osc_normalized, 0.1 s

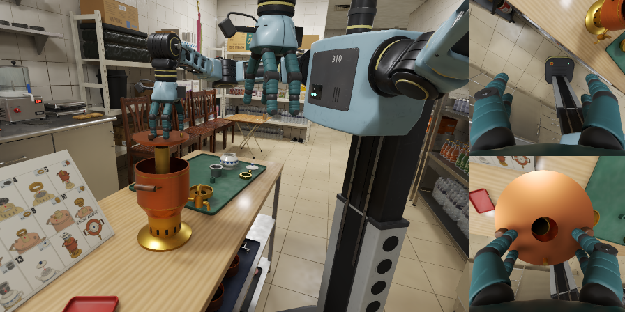R 536 -120 347, 0 -1 -100, -39 -92 1, 81, tips 18 -52 132, 19 46 133, -19 57 131, -19 -56 131. L 361 195 465, 0 0 -100, 0 -100 0, 112, tips 19 66 131, 19 -66 131, -19 -66 131, -19 66 131. Base. Camera 532 629 510, -24 -92 -31, -97 24 5

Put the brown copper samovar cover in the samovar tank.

[0.000, 0.012, -0.013, 0.000, 0.000, 0.000, -1.00, 0.000, 0.000, 0.000, 0.000, 0.000, 0.000, 0.000, 0.000, 0.000, 0.000, 0.000, 0.000, 0.001, 0.002, -0.001, 0.000, 0.000, 0.000, -1.00, 0.000, 0.000, 0.000, 0.000, 0.000, 0.000, 0.000, 0.000, 0.000, 0.000, 0.000, 0.000, 0.000, 0.000, 0.000]
